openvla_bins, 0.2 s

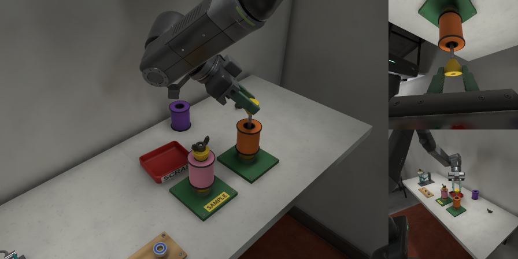R 121 -58 699, 74 49 46, -10 -60 79, 33. Base. Camera 552, -3 -79 -61

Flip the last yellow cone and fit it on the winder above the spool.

128 135 134 128 128 128 53 128 128 128
